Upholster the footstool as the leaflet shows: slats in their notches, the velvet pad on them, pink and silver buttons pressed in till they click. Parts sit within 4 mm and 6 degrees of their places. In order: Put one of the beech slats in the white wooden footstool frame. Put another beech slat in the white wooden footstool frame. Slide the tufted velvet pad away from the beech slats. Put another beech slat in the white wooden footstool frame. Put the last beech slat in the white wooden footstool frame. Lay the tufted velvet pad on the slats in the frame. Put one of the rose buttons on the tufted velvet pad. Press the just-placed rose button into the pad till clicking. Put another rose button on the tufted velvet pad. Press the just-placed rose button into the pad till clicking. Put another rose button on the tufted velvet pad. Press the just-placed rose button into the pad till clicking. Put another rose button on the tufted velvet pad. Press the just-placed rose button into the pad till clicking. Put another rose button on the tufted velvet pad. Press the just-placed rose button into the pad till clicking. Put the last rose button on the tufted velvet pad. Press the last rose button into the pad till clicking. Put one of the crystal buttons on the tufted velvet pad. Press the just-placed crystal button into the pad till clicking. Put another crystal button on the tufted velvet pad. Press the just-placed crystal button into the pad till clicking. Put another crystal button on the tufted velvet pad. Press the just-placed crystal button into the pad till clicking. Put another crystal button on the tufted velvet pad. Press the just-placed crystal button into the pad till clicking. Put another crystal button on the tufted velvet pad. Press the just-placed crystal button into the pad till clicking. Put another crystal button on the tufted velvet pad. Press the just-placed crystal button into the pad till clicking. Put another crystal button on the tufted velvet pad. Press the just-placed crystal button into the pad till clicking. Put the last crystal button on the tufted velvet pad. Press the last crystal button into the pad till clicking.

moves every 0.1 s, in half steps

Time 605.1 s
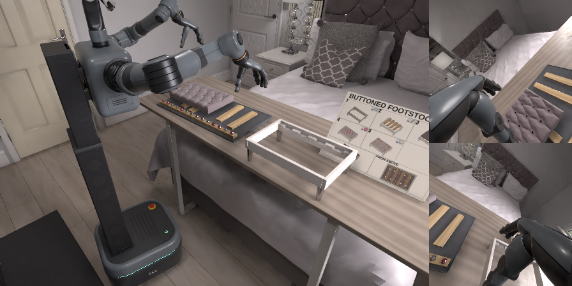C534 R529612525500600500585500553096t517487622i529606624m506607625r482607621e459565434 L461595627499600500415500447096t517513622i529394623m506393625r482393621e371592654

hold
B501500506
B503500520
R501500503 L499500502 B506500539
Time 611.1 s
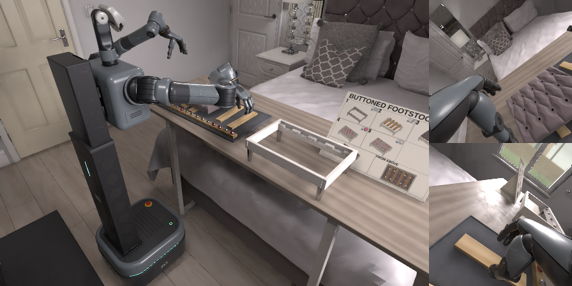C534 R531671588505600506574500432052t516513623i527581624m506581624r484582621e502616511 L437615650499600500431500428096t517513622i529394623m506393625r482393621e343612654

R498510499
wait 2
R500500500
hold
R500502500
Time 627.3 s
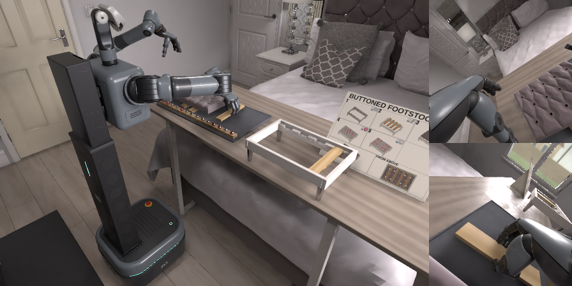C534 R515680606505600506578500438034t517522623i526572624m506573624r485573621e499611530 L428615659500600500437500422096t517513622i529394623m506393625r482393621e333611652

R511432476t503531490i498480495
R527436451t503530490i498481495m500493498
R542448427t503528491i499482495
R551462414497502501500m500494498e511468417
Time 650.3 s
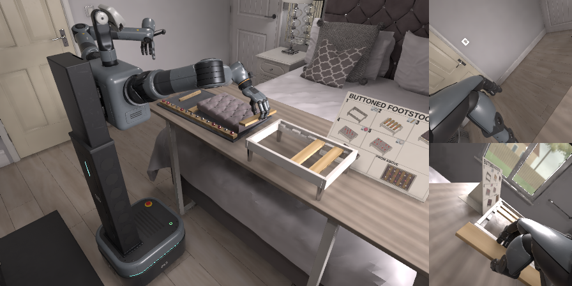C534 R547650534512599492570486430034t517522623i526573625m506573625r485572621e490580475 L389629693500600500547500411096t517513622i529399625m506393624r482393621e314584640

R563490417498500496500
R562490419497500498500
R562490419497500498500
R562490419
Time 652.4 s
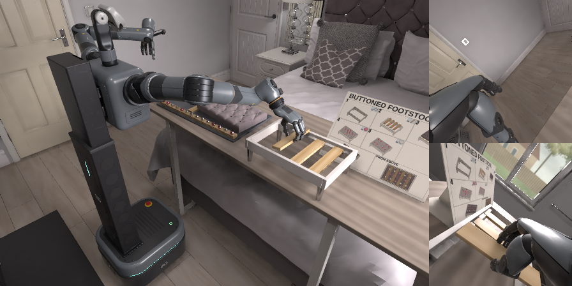C534 R575654496514598489572482433034t517522623i526573625m506573625r485572621e482588459 L389629693500600500547500411096t517513622i529399625m506393624r482393621e314584640

R501508503
R502508504
R502506504
R503504502501500498500
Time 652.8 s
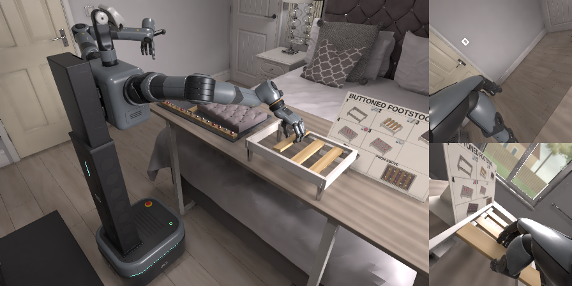C534 R575656496514598490572482433034t517522623i526573625m506573625r485572621e483588460 L389629693500600500547500411096t517513622i529399625m506393624r482393621e314584640

R500506500504500498500
R498508499505500496500
R497508498506500494500
R497508498505498496500
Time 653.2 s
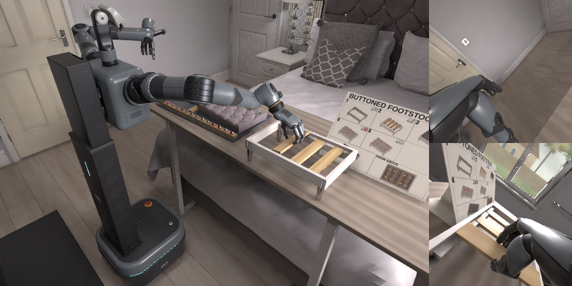C534 R575658496517598493572483432034t517522623i526573625m506573625r485572621e482588459 L389629693500600500547500411096t517513622i529399625m506393624r482393621e314584640

R497508498
R498508499501500498500
R496506502
R495504504
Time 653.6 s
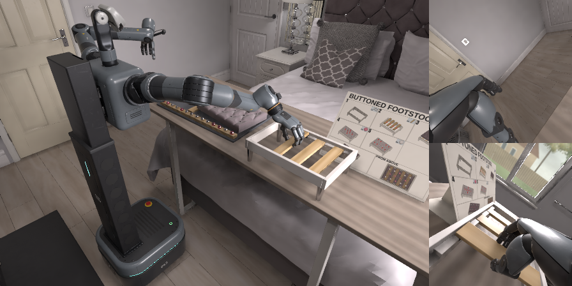C534 R575660496518598494572483433034t517522623i526573625m506573625r485572621e481588459 L389629693500600500547500411096t517513622i529399625m506393624r482393621e314584640

R497504501504500505500
R501504498510500511500
R501502498513500513500
R504502498513500513500t502530490i499480495
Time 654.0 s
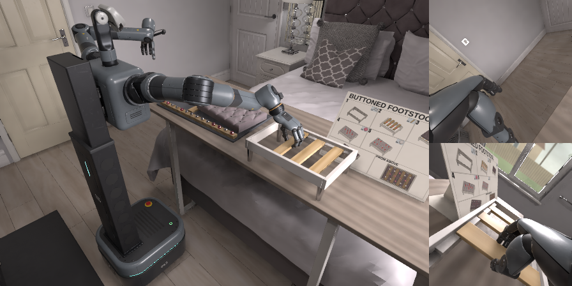C534 R575661496512599500572491431034t517523623i526573625m506573625r485572621e481588459 L389629693500600500547500411096t517513622i529399625m506393624r482393621e314584640

R504502498511500509500
R501502498507500507500
R501504498
R501504498
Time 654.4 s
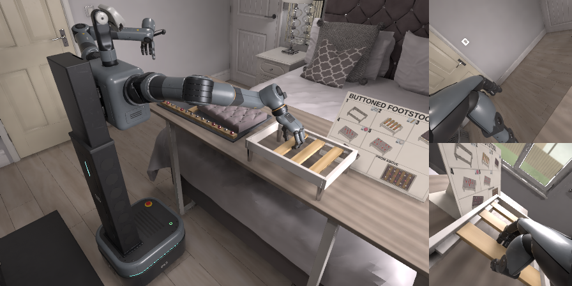C534 R575662496506600506573500431034t517523623i526573625m506573625r485573621e481588459 L389629693500600500547500411096t517513622i529399625m506393624r482393621e314584640

R500504500
hold
Rt503529491i499481495
hold
Rt502525493i499484496m500495499r500495499 Lt500498501i500499500m500502500r500502500
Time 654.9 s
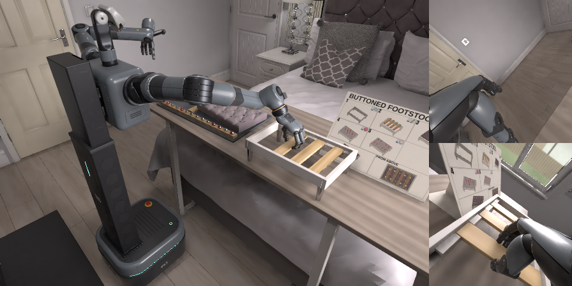C534 R575662496506600506573499431034t517523623i526573625m506573625r485573621e481588459 L389629693500600500547500411096t517513622i529399625m506393624r482393621e314584640

Rt501511498i500493499m500498500r500498500 L514504490t500493502i500505500m500508500r501508500
Rt500499500i500501500m500501500r500501500 L531508475t500489501i499510499m500512500r501512500
Ri500501500 L550514456t500489501i499510499m500512500r501512500
R500500500t500499500i500502500m500502500r500502500 L564518441t500488500i499509499m500512500r501512500e544494521
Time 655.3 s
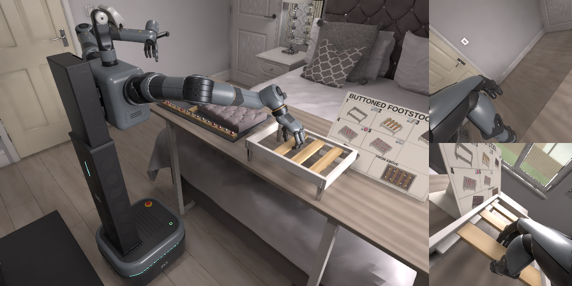C534 R575662496506600506573499431038t517520624i526575625m506575625r485574621e481588459 L397632686500600500547500412076t517501624i528409624m506406624r483407621e318584642

R501486498t500499500i500502500m500502500r500502500 L574522434501496498500t500488500m500512500r501512500
R501468498t500496500i500504500m500504500r500505500 L578524431501494498500t500489500i499506500m500511500r501506500
R499446502t500491500i501507500m500507500r499508500 L579524430499494497500t500496500i499506500m500505500r500505500
R497428508t500493500i500504500m500505500r500505500 L580524428500492496500t500496500m500503500r500503500
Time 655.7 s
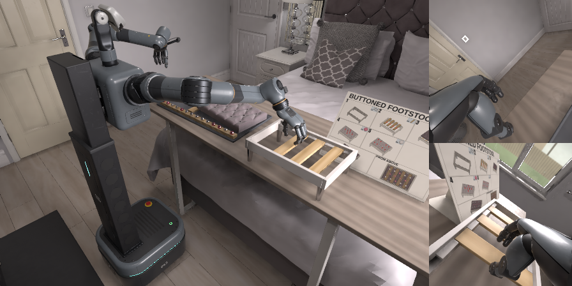C534 R575653496506600506573500431049t517514624i527581625m506581625r484580621e480588458 L414637671501600501550500414056t517490624i527417624m506418624r484416621e333584648

R484434528499502502500m500502500 L579526430502490497500t500494500i500504500m500502500r500503500e590494515
R470448557497506505500 L580524428501490498500t500501500i500501500m500501500r500501500e598474504
R460468577493508507500 L580522428499492497500t500497500i500503500m500501500r500501500e602460490
R457486582493510507500 L578524431500492496500t500501500i500500501e601454477
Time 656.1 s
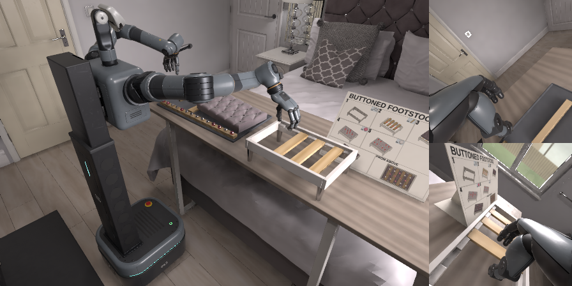C534 R568644509503600503569500428052t517512624i527581625m506581625r484581621e482586460 L431642655503600502557500418051t517487624i527420624m506419624r484418621e354580649

R456494583496510507500 L579524430502490497500i500499500e605454466
R458496580496508507500 L579522430502490497500i500499500e606460457
R466498564 L579522430500490496500e602470449
R473498549 L579522430500492496500e599478443
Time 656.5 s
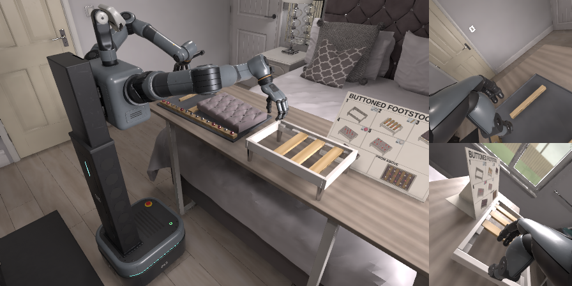C534 R560643525500600501566500424052t517512624i527581625m506581625r484581621e487583469 L449648639505600504563500423052t517488624i527419625m506419624r484419621e378571640

R483498530499500502500 L577522428502492497500e596488436
R493500510 L577522428502492497500e591508440
L576524430501494498500e583512435
L574528434499496497500e578516431
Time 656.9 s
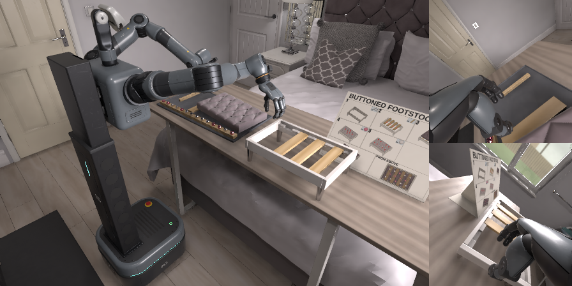C534 R558643527500600500565500424052t517512624i527581625m506581625r484581621e489582471 L466653624505600506568501426052t517488624i527419625m506419624r484419621e398572625

L560530448e558524447
L540534464e540532468
L518524483
L505510496
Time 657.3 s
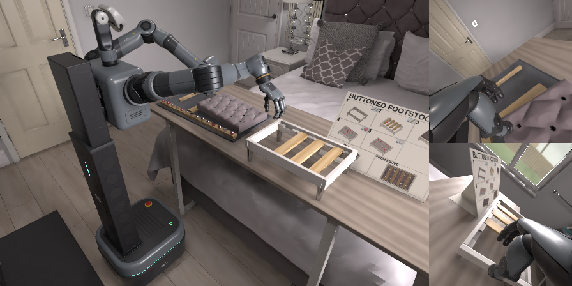C534 R558643527500600500565500424052t517512624i527581625m506581625r484581621e489582471 L474659617506600505568500427052t517488624i527419625m506419624r484419621e408577617

hold
hold
hold
hold
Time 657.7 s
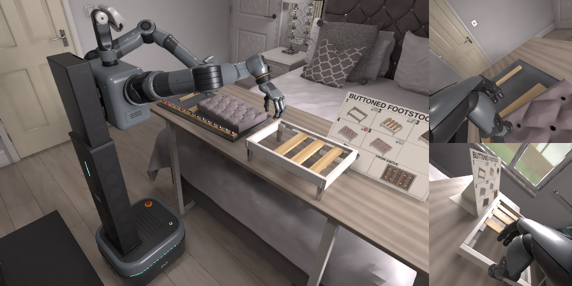C534 R558643527500600500565500424052t517512624i527581625m506581625r484581621e489582471 L474659617506600505568500427052t517488624i527419625m506419624r484419621e408577617

B493500505
B480500515
B470499524
R489492495 L489494495 B470499525
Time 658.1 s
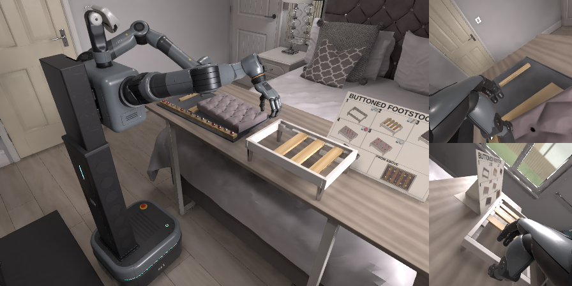C534 R552643530500600500569500428052t517512624i527581625m506581625r484581621e486582470 L463660615505600505572500430052t517488624i527419625m506419624r484419621e399577613

B480500516
L503502502
hold
hold
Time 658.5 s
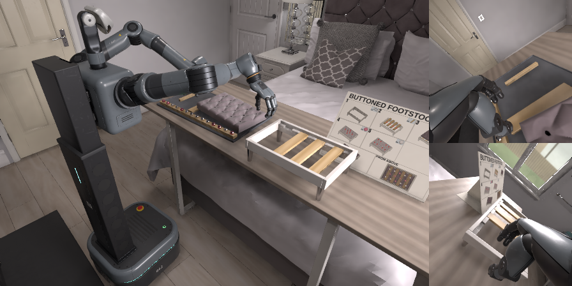C534 R550643531500600500571500429052t517512624i527581625m506581625r484581621e484582470 L459660614505600506573500431052t517488624i527419625m506419624r484419621e393577610

hold
hold
hold
hold
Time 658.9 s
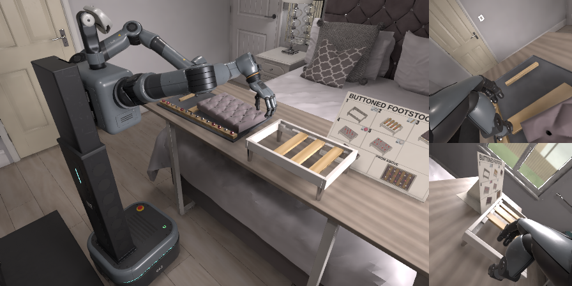C534 R549642530500600500571500429052t517512624i527581625m506581625r484581621e484582470 L458659614506600506573500431052t517488624i527419625m506419624r484419621e394577610

hold
hold
hold
L495514497
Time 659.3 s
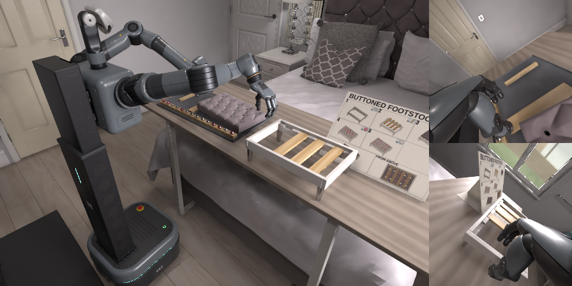C534 R549643530500600500571500429052t517512624i527581625m506581625r484581621e484582470 L459660614506600506573500431052t517488624i527419625m506419624r484419621e393577610

L496534495
L497546493
L498552492e512520496
L499552494e515512484
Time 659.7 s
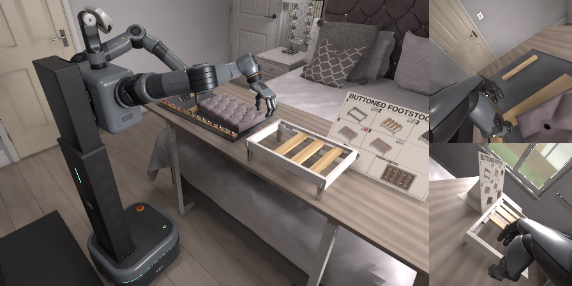C534 R549643531500600500571500429052t517512624i527581625m506581625r484581621e484582470 L458670613505600506573500432052t517488624i527419625m506419624r484419621e396581610

L498550499e519510479
L506546506e517520485
L511542512e514528493
L508540510
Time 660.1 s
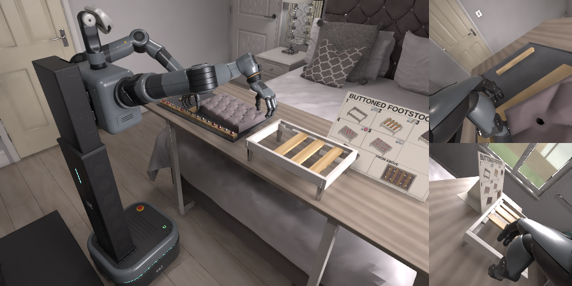C534 R549643530500600500571500429052t517512624i527581625m506581625r484581621e484582470 L459680614505600505573500432052t516488624i527419625m506419624r484419621e399586606

L502532504
L499518502
hold
L502502501m500499500
hold
L501502503500500500500t501497500i500503500m500502500r500503500
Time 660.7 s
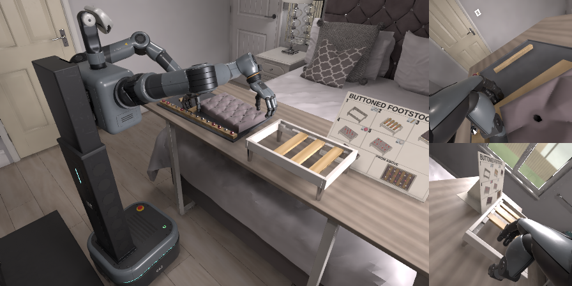C534 R549643530500600500571500429052t517512624i527581625m506581625r484581621e484582470 L459683614506600506573500432052t516488624i527419625m506419624r484419621e400589606

Lt501492500i499508500m500508500r501508500
Lt501488500i499512500m500511501r501512500
Lt501489500i499507500m500511500r501507500
Lt502491498i500504499m500502499r500504500
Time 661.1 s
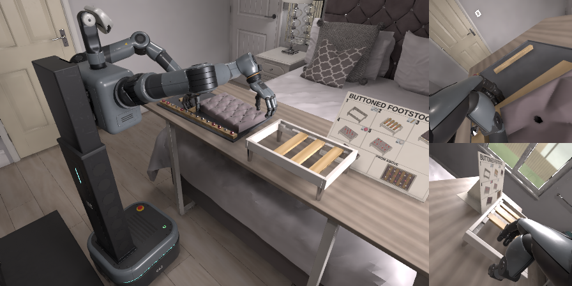C534 R549643531500600500571500429052t517512624i527581625m506581625r484581621e484582470 L459683614505600506573500431037t516481624i526428625m506427625r485428621e400589606

L501504498t503476494i499512497m500505498r500504499
Lt505462486i498521493m500507497r500506498
Lt505461485i498522493m500509497r501507498
Lt505460484i498525492m500511497
hold
L499500502
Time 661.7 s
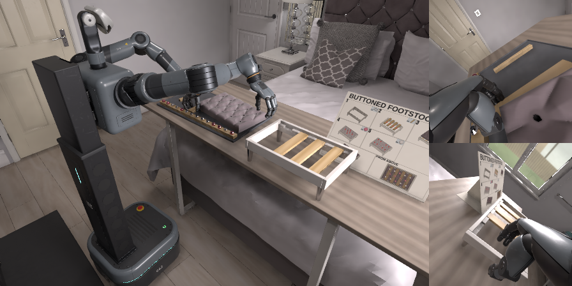C534 R549643530500600500571500429052t517512624i527581625m506581625r484581621e484582470 L459684614506600506573500431034t516478623i526428624m506428624r485428621e400589606

L489500510t505462485
L476500518t505464487i498523494m500509498r500506499
L465498528t504466488i498521494e480472516
L457498534t504468489i498520494m500508498e478462512
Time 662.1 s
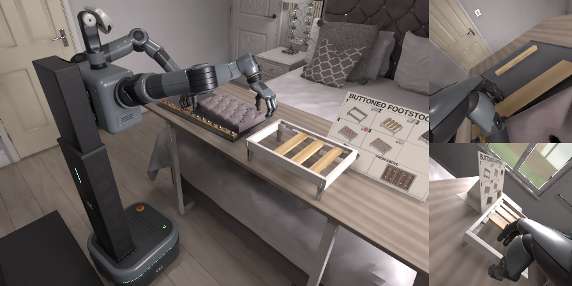C534 R549643530500600500571500429052t517512624i527581625m506581625r484581621e484582470 L454683618506600506573500431034t516478623i526428625m506428624r485428621e398585609

L462498530t504471491i499517495m500507498r500505499e481470511
L470496524t504473492m500506498e485478509
L484496514t503475493i499516496m500506499
L495498504t503476493
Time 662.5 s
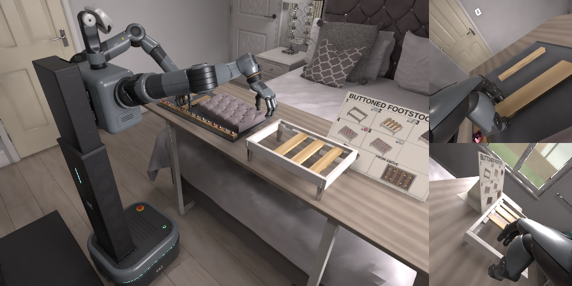C534 R549643531500600500571500429052t517512624i527581625m506581625r484581621e484582470 L448683623506600506573500432034t516479623i526428625m506428624r485428621e394580611

Lt503475493
Lt503473492i499517496m500506498
Lt502477494i499514496r500504499
Lt501492499i500505499m500502500r500501500
Lt500501500i500499500m500499500r500499500
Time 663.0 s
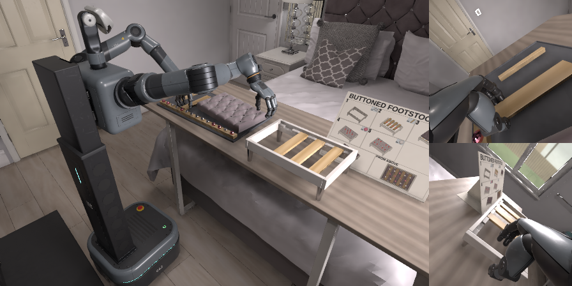C534 R549643531500600500571500429052t517512624i527581625m506581625r484581621e484582470 L449683623506600506573500432035t516479623i526428625m506428624r485428621e394580611

Lt500501500m500498500r500498500
Lt500501500i500498500m500498500r500498500
Lt500502500i500498500m500497500r500497500
Lt500506500i501494500m500495500r500495500
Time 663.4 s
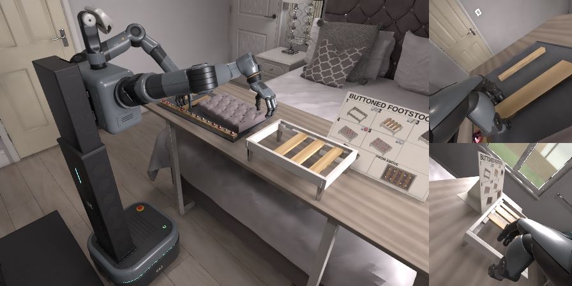C534 R549643531500600500571500429052t517512624i527581625m506581625r484581621e484582470 L449683623506600506573500432041t516482624i526425625m506424624r485425621e394580611

Lt501507500i501493500m500493500r499493500
Lt501505500i500495500m500496500
Lm500498500
hold
hold
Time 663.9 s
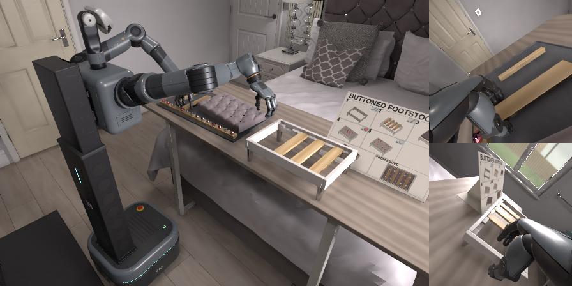C534 R549643531500600500571500429052t517512624i527581625m506581625r484581621e484582470 L449683623506600506573500432052t517488624i527419625m506419624r484419621e394580611

R498500503 L500496500
R486502517 L500478500
R471506534 L496456502t500499500
R454510553 L485436512
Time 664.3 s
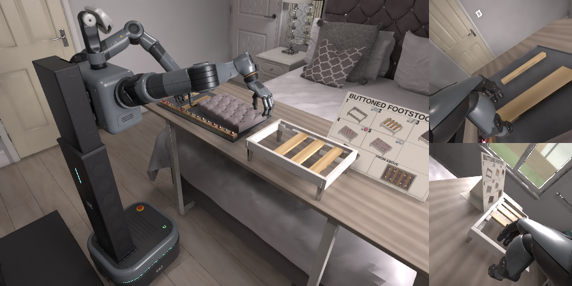C534 R545644536500600500571500429052t517512624i527581625m506581625r484581621e485582472 L448676623506600506573500431052t517488624i527419625m506419624r484419621e392577611

R444512568 L472426525
R437514579 L455432544499504502500e444442516
R432516582 L439444561499508502500
R432516582501500498500e513484565 L430452567498510503500
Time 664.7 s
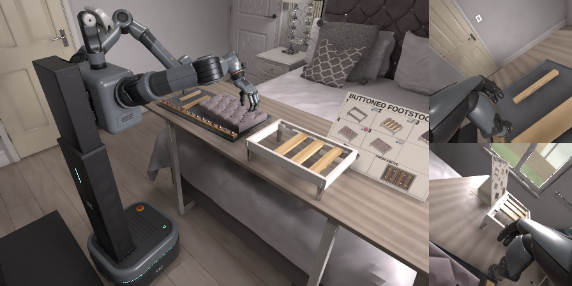C534 R531648553500600500571500429052t517512624i527581625m506581625r484581621e488580483 L437662634506600505570500428052t517487624i527419625m506419624r484419621e380565615

R432514582e509484570 L429458569498512503500
R432514582501498498500e506488575 L427460572500514504500
R433516581e503494576 L426462571500516504500
R434514584503500499500e500496581 L427462569498518503500
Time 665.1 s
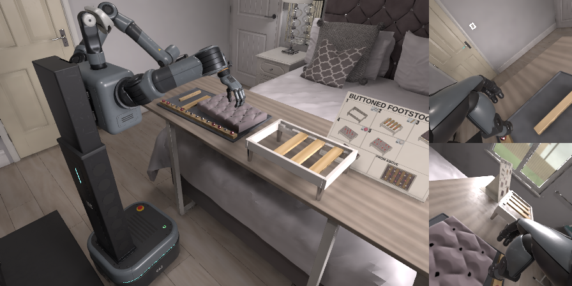C534 R516651572502600501571500430052t517512624i527581625m506581625r484581621e490577500 L421653649504600503561500421052t517487624i527419625m506419624r484419621e361558621

R435514582503500499500e496498581 L428464568498516503500e398502532
R432516582503498499500e491502584 L427464569500516504500e384530544
R432516582501498498500e486506584 L426466571500516504500e381546540
R434514584502498497500e481508585 L426464571500516504500e387548527
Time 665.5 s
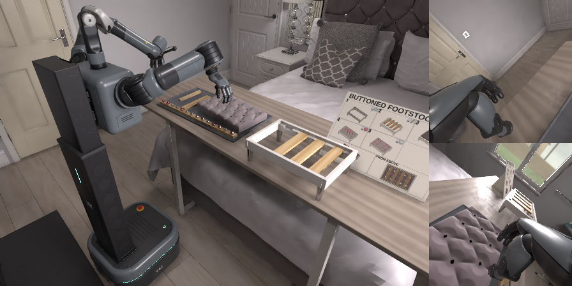C534 R503654588503600502572500430052t517512624i527581625m506581625r484581621e488578519 L408646663502600501551500414052t517487624i527419625m506419624r484419621e336562629

R434516584e475512586 L426462571500516504500
R435516582503498499500e470516583 L428464570499514502500e413532498
R436516580503498499500e464518581 L429464569499512502500e419536496
R434516584504500498500e457522582 L427464569501508503500
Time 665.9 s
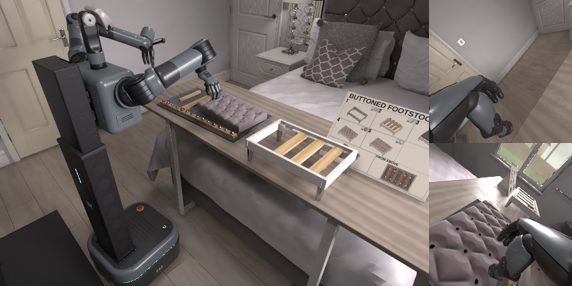C534 R487658609504600504572500431052t517512624i527581625m506581625r484581621e481581538 L390637681501600500540500409052t517487624i527419625m506419624r484419621e316570629

R433516585e450526582 L430466567501506503500
R434516584503498499500e443530580 L444472554
R435518582e437534576 L458478539
R436522580503498499500 L480488520
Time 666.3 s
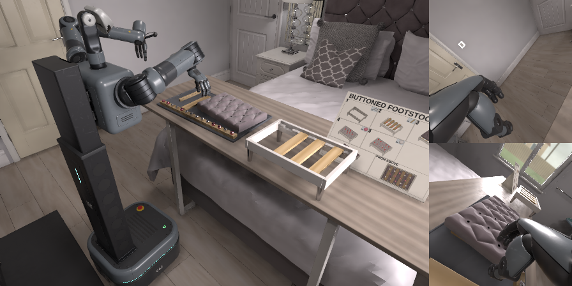C534 R471662628505600505572500431052t517512624i527581625m506581625r484581621e468588556 L378631692500600500539500408052t517487624i527419625m506419624r484419621e307573627

R442524575 L494496506
R460532555
R478538531
R491526513 L504498498
